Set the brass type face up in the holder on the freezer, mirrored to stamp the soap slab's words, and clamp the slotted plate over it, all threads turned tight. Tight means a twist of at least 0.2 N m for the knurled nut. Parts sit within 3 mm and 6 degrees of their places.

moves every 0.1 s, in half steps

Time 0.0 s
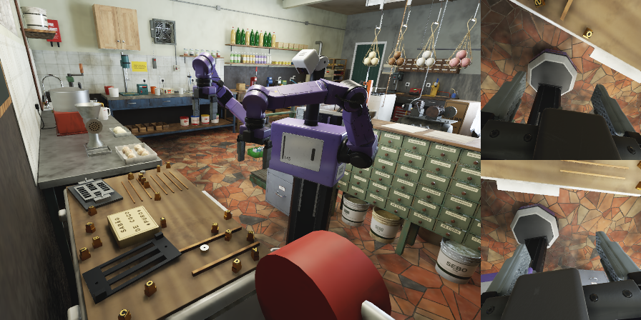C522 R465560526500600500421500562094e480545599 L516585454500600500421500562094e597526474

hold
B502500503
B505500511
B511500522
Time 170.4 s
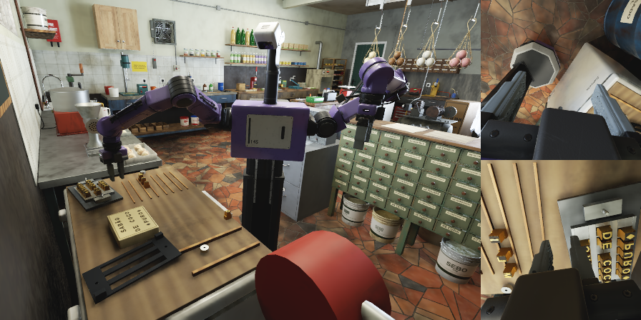C522 R379621490499600500429499430027e454527480 L602562446500600500443500418094e654520511

Re530442530
R522502493e483434555
R504502499e463434567
Re456440572
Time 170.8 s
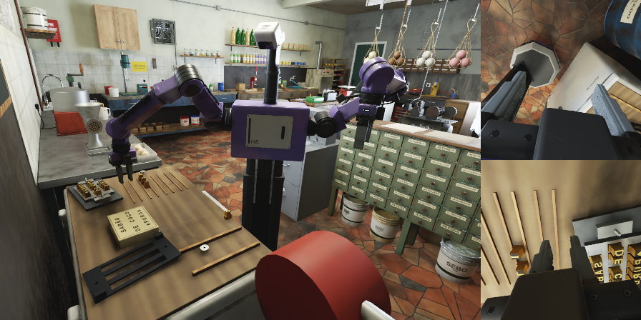C522 R387621488500600500427500431027e456517486 L602562446500600500443500418094e654520511

Re456446575
R511500495500500500513e463454572
R552498479e506460545
R599500459500504500500
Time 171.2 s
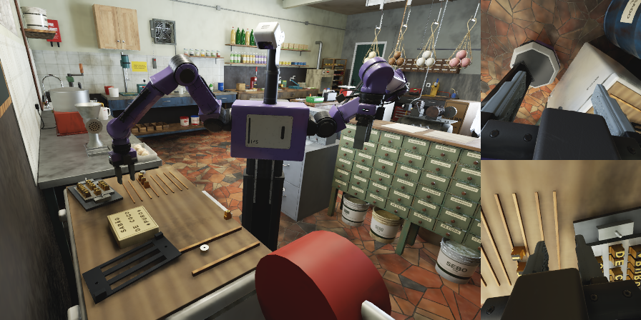C522 R389621487500600500427500431040e450509497 L602562446500600500443500418094e654521511

R637498446500506500500
R658498441500506500500
R663498442500506500500e621480496
R663500445500506500500e620484504
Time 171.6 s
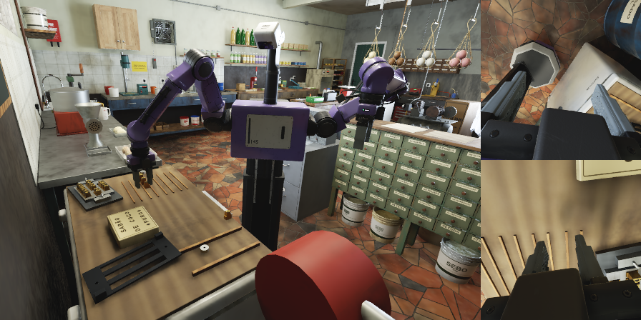C522 R412621477500600500425500433040e466504497 L602562446500600500443500418094e654520511

R661502449500508500500
R664502449500508497500
R664502449500508497500e586488533
R665500451500508497500e561484542
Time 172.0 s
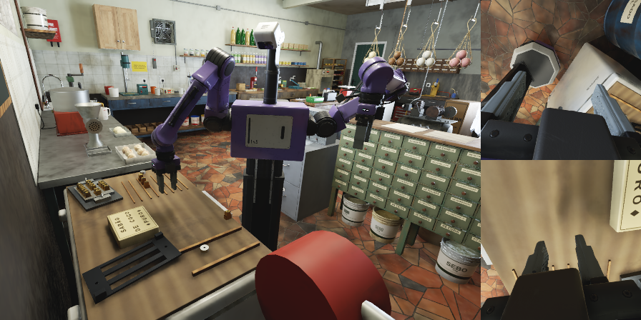C522 R438621469499600500423500437040e485503500 L602562446500600500443500418094e654520511

R666500452e537480547
R664500454499506498500e522482541
R666500455499506498500e514486532
R666500455e509492518
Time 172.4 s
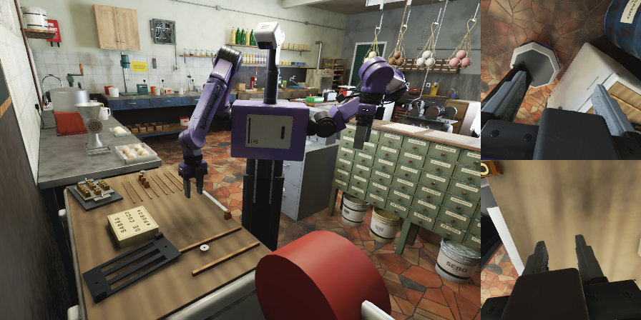C522 R465621462499600501420499439040e491500507 L602562446500600500443500418094e654520511

R660506457499504496500e508500504
R644512463499504496500e504508489
R611522473e499512476
R579530482e494516468
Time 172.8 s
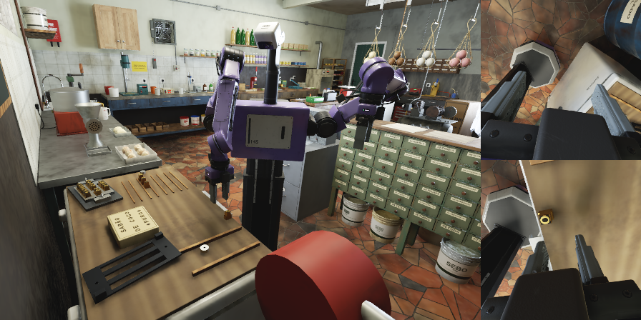C522 R488623456499600500419499441040e493501506 L602562446500600500443500418094e654520511

R543534491e488516467
R519532496e486514471
R506522498e487510479
Re492504489
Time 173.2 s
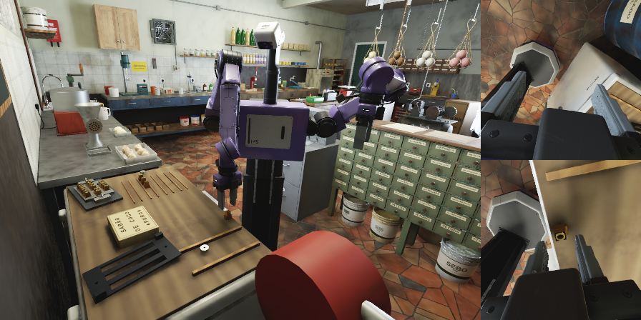C522 R494628454500600500419500441040e492503502 L602562446500600500443500418094e654521511

hold
hold
hold
R505506494500500500488
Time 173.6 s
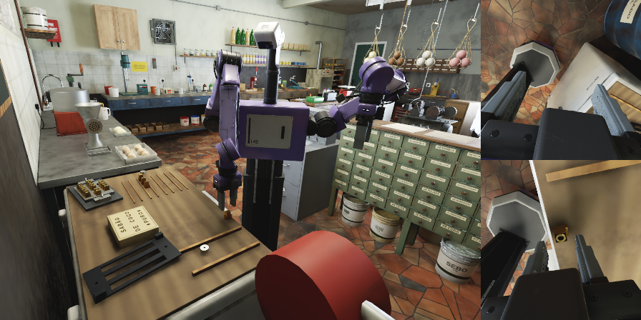C522 R494628454500600500419500441038e491503501 L602562446500600500443500418094e654520511

R509516486e499512481
R509526486e494518472
R506534491e492522469
R502532496e495518474
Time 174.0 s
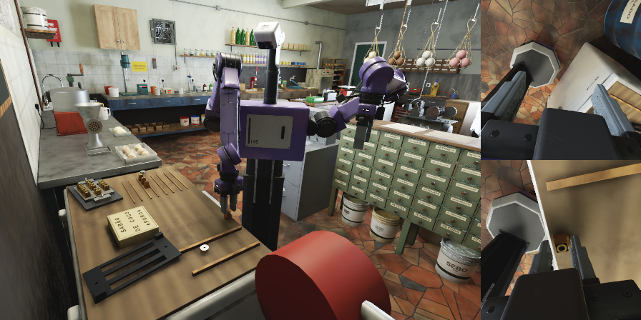C522 R495631453500600500419500441028e491506498 L602562446500600500443500418094e654520511

R500528500e497516480
Re501510487
R500510500
hold
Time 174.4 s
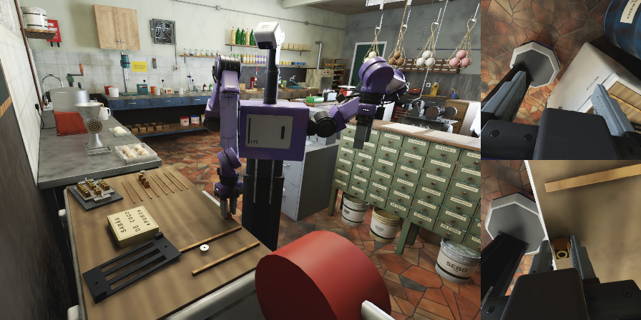C522 R495635452500600500419500441028e491508495 L602562446500600500443500418094e654520511

hold
hold
R500500500500500500472
hold
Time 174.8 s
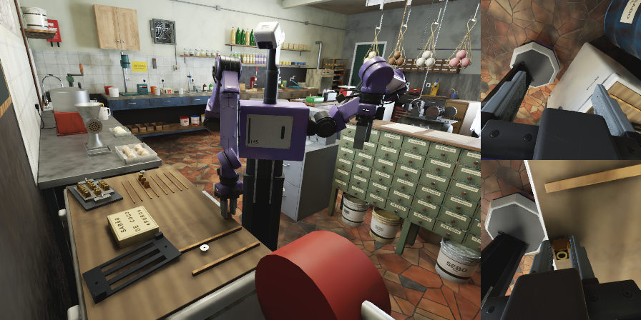C522 R495635452500600500419500441017e491508495 L602562446500600500443500418094e654520511

hold
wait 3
R500476500
R497448502500502500500e483470535
R482414506500510500500e468452561
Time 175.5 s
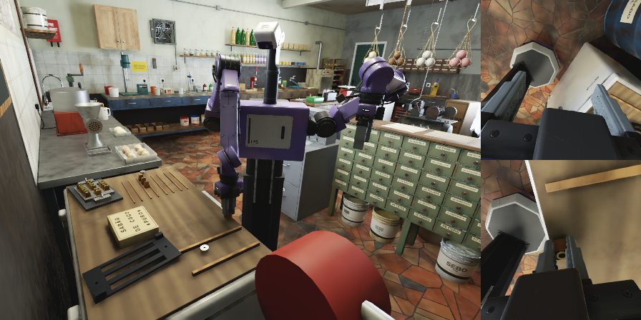C522 R495633452500600500419500442017e490506497 L602562446500600500443500418094e654520511

R462394513500522500500e461444578
R421404524500540500500
R383428537501554502500
R352460545501568502500
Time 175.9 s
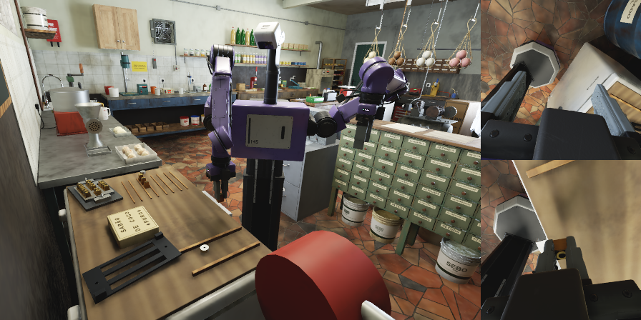C522 R488618454500600499412500453017e483498509 L602562446500600500443500418094e654520511

R340480549501578502500e466482535
R335492552500588500500e471490519
R334498555500594500500e473496507
R335498556501600502500e469500498
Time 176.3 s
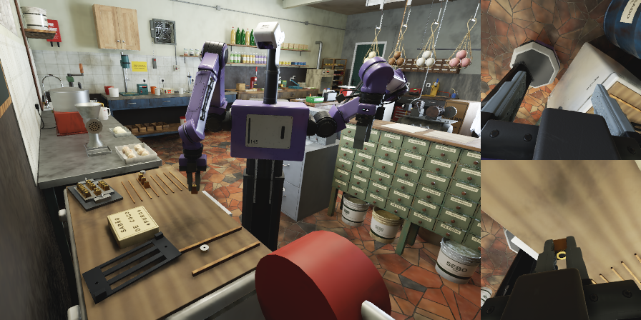C522 R462615462501600500400501494017e477495514 L602562446500600500443500418094e654520511

R335500556501604502500e465506489
R334500558501608502500
R335500559501610502500
R335500562502612503500
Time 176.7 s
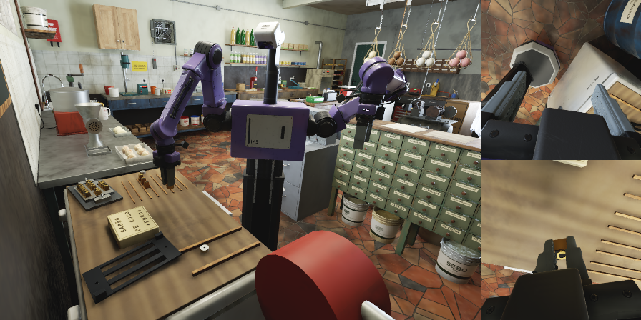C522 R436615471501600500413501550017e470496512 L602562446500600500443500418094e654521511

R335500562502612503500
R335500562502612503500
R335500562500612503500
R334500565501610504500
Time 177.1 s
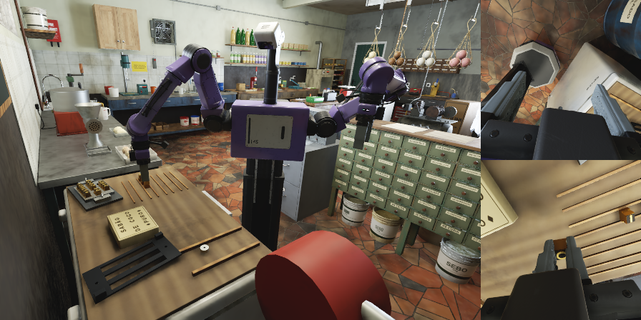C522 R407615482501600500466500594017e459500507 L602562446500600500443499418094e654521511

R335500566501606504500
R335498569502600503500
R338498570501596502500
R336498571501588502500
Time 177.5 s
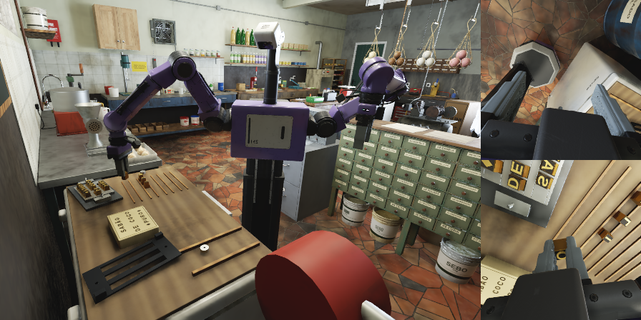C522 R381615492501600500523500597017e445508504 L602562446500600500443499418094e654521511

R339500571501582502500
R348508567501570504500
R366516561501558504500
R402526545501542504500
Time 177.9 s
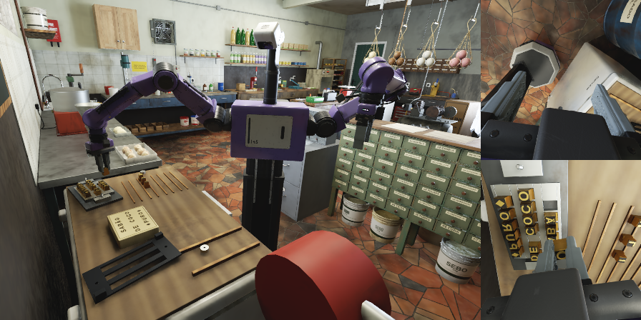C522 R356616502501600500560499580017e429519506 L602562446500600500443499418094e654521511

R435532530500528503500
R467534516
R485532506
hold
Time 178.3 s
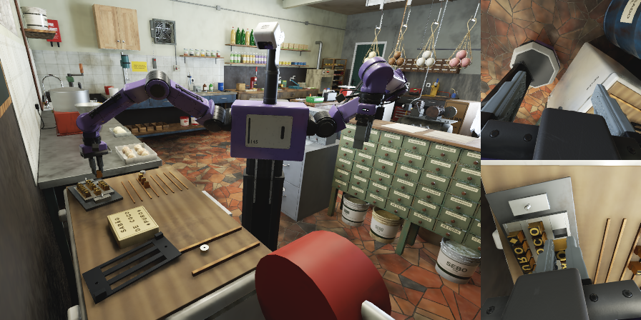C522 R348621506500600500569500572017e422525508 L602562446500600500443500418094e654521511

hold
R500502500
hold
hold
R500510500
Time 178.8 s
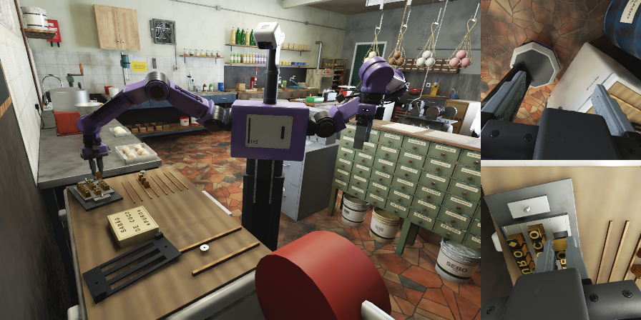C522 R348623506500600500570500572017e421526508 L602562446500600500443500418094e654520511

R500520497
R499530498
R499532498
R500530500
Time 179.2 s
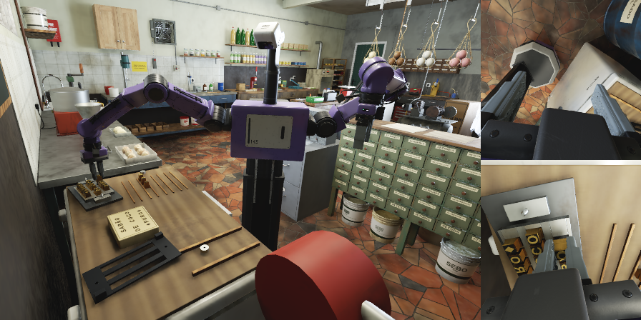C522 R348627506500600500569500572017e420528507 L602562446500600500443500418094e654520511

R500528500
R500524500
R500518500
R500512500
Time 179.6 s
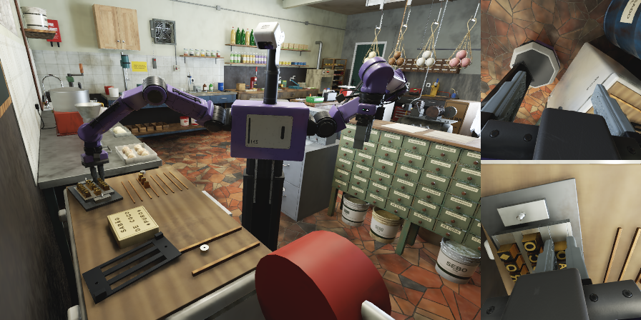C522 R348631506500600500569500572017e419531507 L602562446500600500443500418094e654520511

R500508500500500500510
hold
hold
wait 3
R500476500
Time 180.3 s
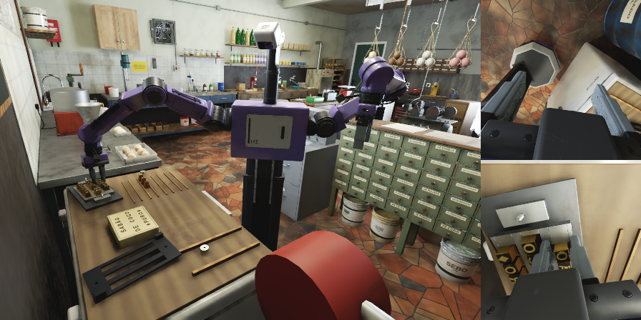C522 R348632506500600500569500572027e418531507 L602562446500600500443500418094e654520511

R506454495500498500500
R529438471500490500500
R560442443500480500500
R589458415502470499500
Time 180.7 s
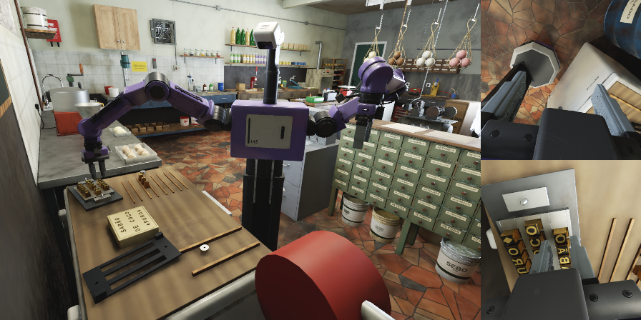C522 R351625503500600500566501575027e423525506 L602561446500600500443500418094e654520511

R609476398502460499513
R617490389502452499500
R620498387500446500500
R620500387500442500500
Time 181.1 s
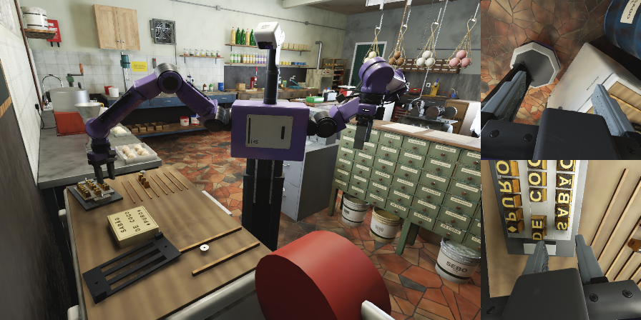C522 R369621485499600500546500589040e436517499 L602562446500600500443500418094e654520511

R622500386499440498500
R622500386500436497500
R621500384500434497500e569488469
R621500384500432500500
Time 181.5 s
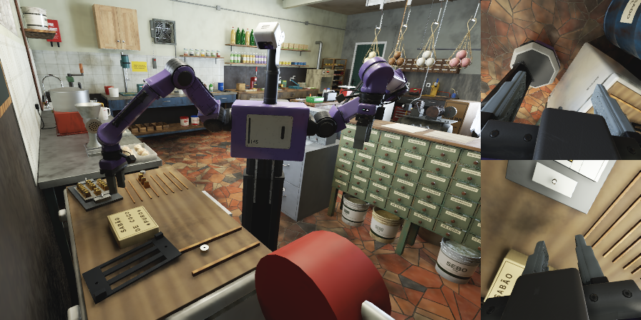C522 R387621469500600500517500598040e448513494 L602562446500600500443500418094e654520511

R621502384499434498500
R622500386499434498500
R620500387499436498500
R620500387500438500500
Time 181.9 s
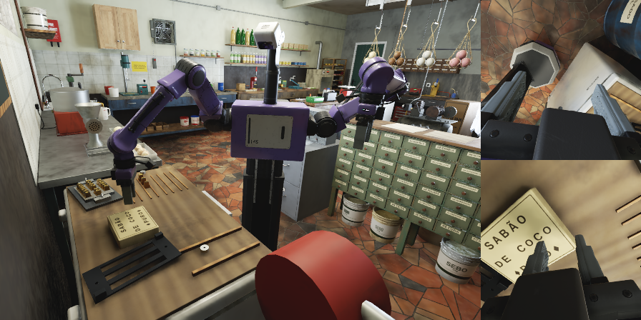C522 R409622448500600500475500597040e458513490 L602562446500600500443500418094e654520511

R619500385500440500500
R621502384500444500500
R617504386499450498500
R610514397500458497500
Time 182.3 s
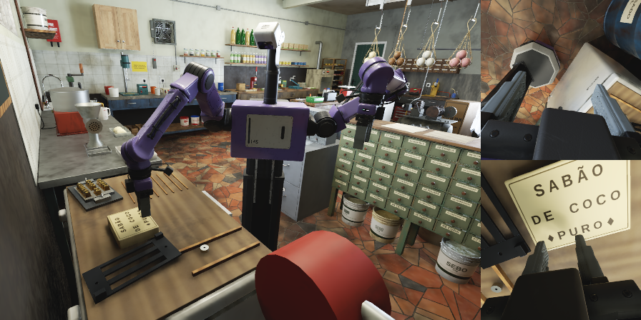C522 R428622430499600501446499584040e466516484 L602562446500600500443500418094e654520511

R594524411499468498500
R565536440499478498500
R537542466499486498500
R514542485
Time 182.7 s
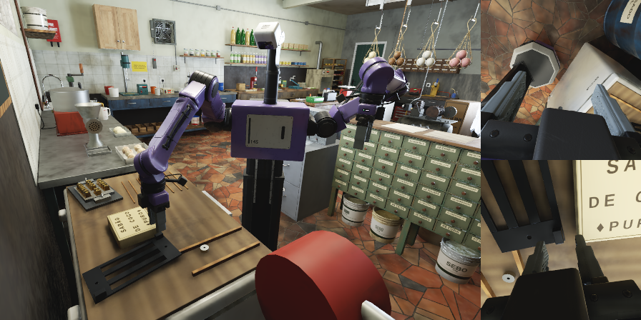C522 R441627418500600501433499575040e470523479 L602562446500600500443500418094e654520511

R504534495
R499522498
hold
hold
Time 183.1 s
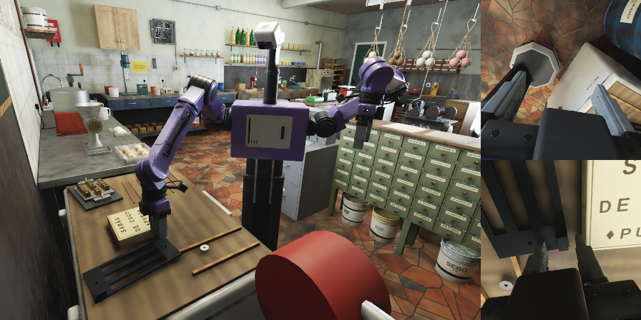C522 R441631417500600500432500574040e469525477 L602562446500600500443500418094e654520511

hold
R501482502
R500470500
R501476502
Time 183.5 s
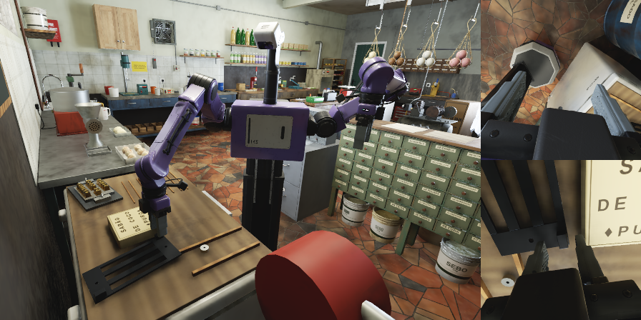C522 R441629417500600500432500574040e470524478 L602562446500600500443500418094e654520511

R500498503
R500518503e507510492
R500524500e506514491
R500518500
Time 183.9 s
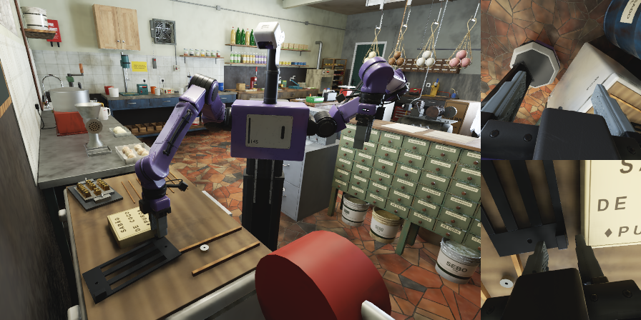C522 R441631417500600500432500574040e470525478 L602562446500600500443500418094e654520511

hold
hold
hold
R500484500
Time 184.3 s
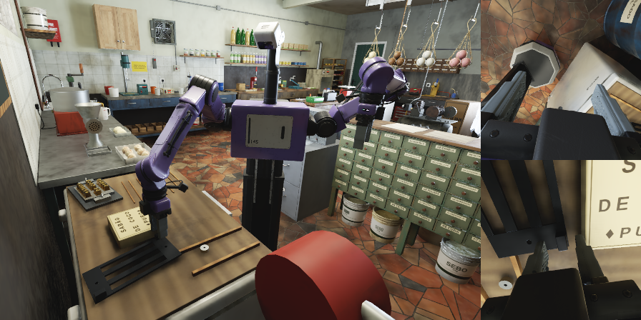C522 R441631417500600500432500574040e470525477 L602562446500600500443500418094e654520511

R500472500
R500478500
R500498503
R498516501
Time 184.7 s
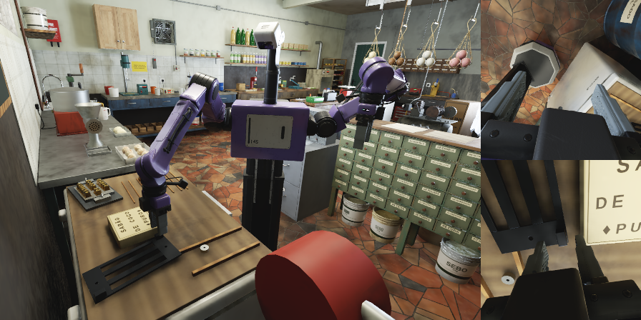C522 R441628417500600500432500574040e471524478 L602562446500600500443500418094e654520511

R500524500
R499518498
hold
hold
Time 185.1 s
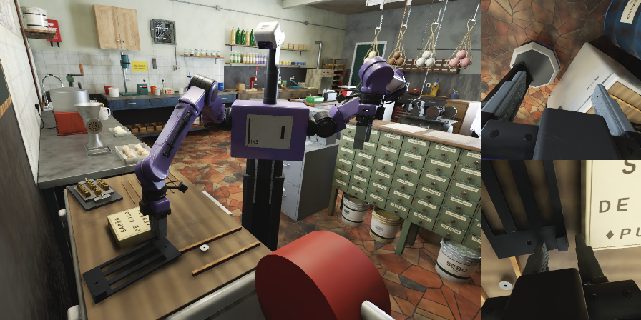C522 R441631417500600500432500574040e470525477 L602562446500600500443500418094e654520511

hold
hold
hold
R500484500
R500470500
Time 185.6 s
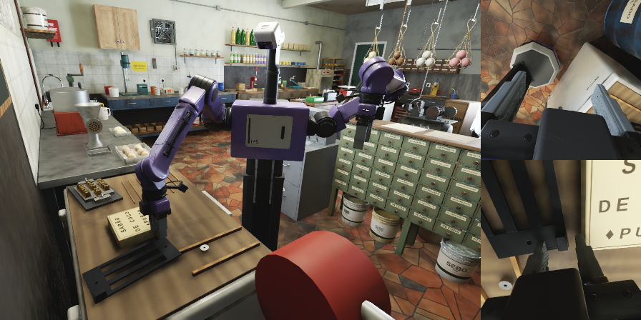C522 R441631417500600500432500574040e470525478 L602562446500600500443500418094e654520511

R500476500
R501498502
R500518500
R499524498
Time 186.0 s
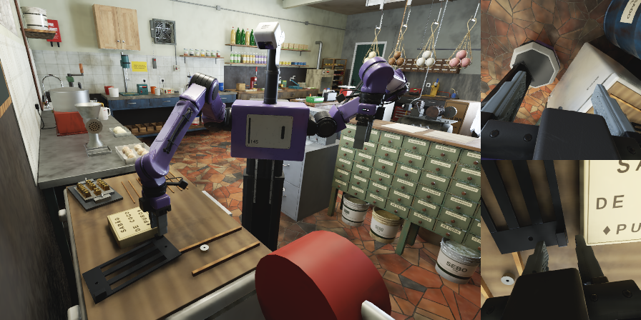C522 R441629417500600500432500574040e470524478 L602562446500600500443500418094e654520511

R499518498
hold
R501502502498500501500
hold
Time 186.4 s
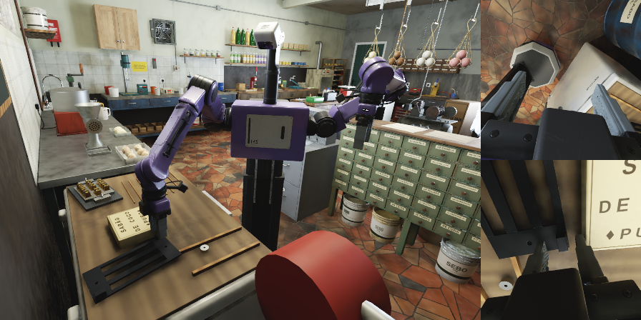C522 R441631417500600500432500574040e470525477 L602562446500600500443500418094e654520511

hold
hold
R498506501505498496494
R498512504507498492488
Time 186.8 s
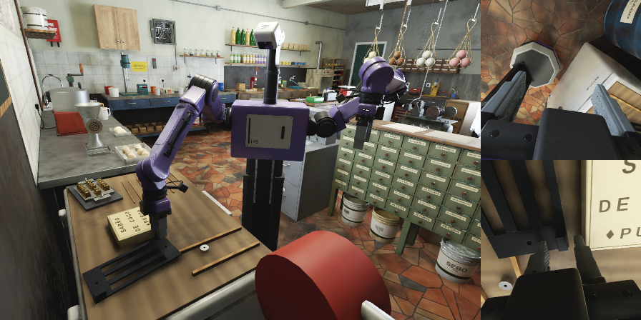C522 R441631417500600500432500574034e470525477 L602562446500600500443500418094e654520511

R498518504507498492500
R500522503
R501518502
R501514502
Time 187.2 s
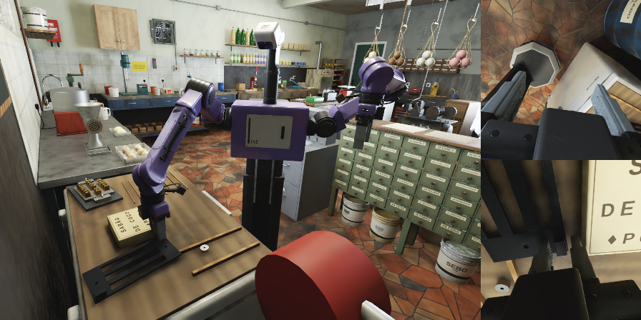C522 R441635418503600503432500573028e468528476 L602562446500600500443500418094e654520511

R501510502
hold
hold
R499502498
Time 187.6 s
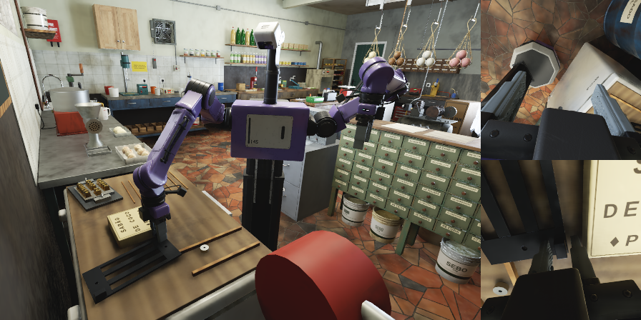C522 R441636418503600503432500573028e468529476 L602562446500600500443500418094e654520511

R500502500500500500472
R500500500
hold
hold
R498500501
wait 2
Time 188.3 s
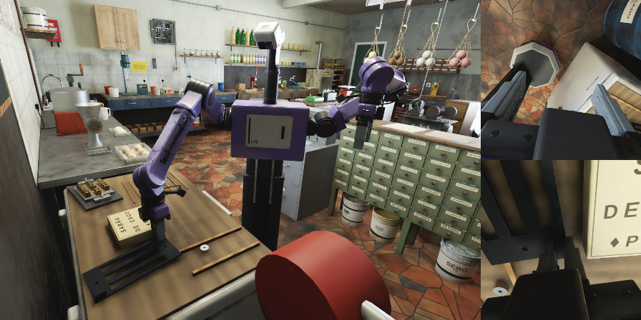C522 R441636418504600503432500573013e467529476 L602562446500600500443500418094e654520511

hold
R500492500
R498484501500500503500
R500470500498502504500
R499458498495500504500
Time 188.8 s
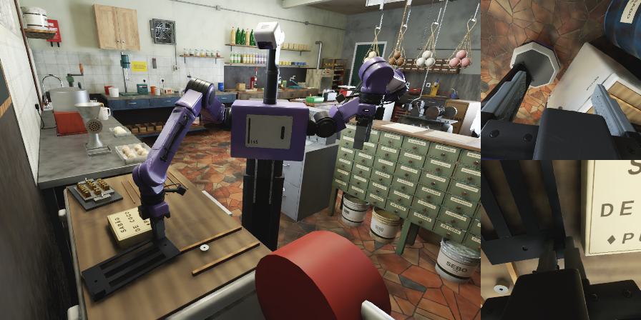C522 R441634418503600504432499573013e468528476 L602562446500600500443500418094e654520511

R500450500494500505500
R499446498
R500454500495500504500
R499464498495500504500
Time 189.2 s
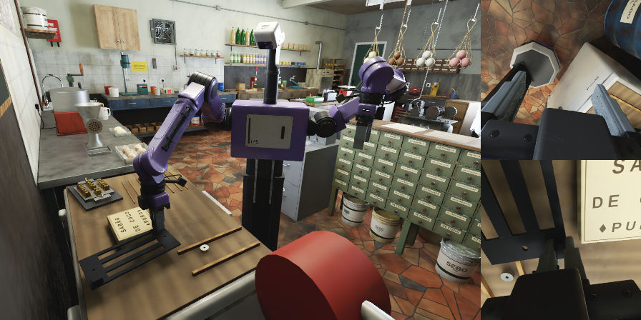C522 R441627418501600502432499573013e470523479 L602562446500600500443500418094e654520511

R499478498
hold
hold
hold
R493480508496506501500
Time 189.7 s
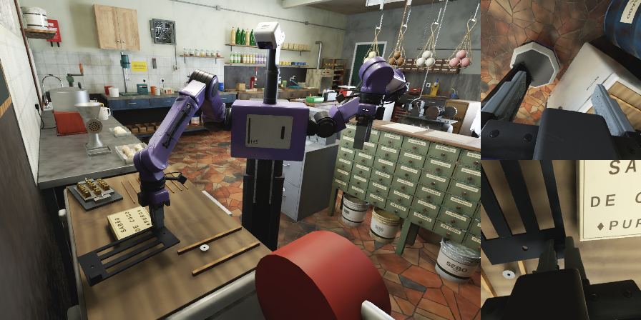C522 R441624418500600501432499573013e470521480 L602562446500600500443500418094e654520511

R481464519496512501500
R459456542497526502500
R437462566498536501500
R424476578498544501500
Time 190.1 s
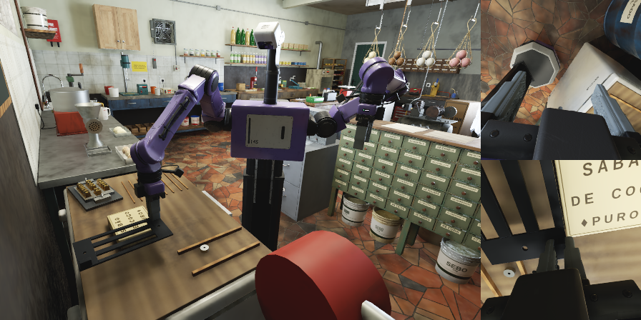C522 R436619423500600500441500580013e470516484 L602562446500600500443500418094e654520511

R419486582497548500500e482474526
R422494580498550501500e484480522
R427496576498552501500e485486516
R432496573498552501500e482488516
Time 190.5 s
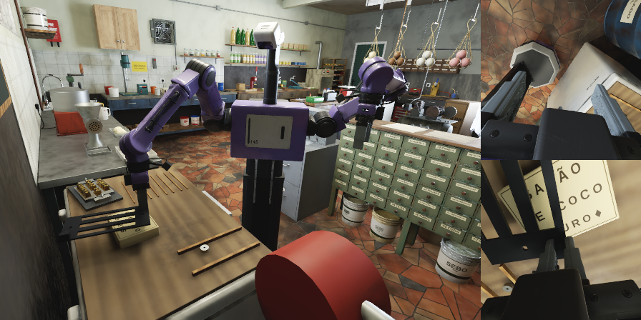C522 R423617436500600500465500594013e467513488 L602562446500600500443500418094e654521511

R432496570498552501500e479490513
R434498569498550501500e479492513
R434498566500550503500e478494511
R437498566500550503500
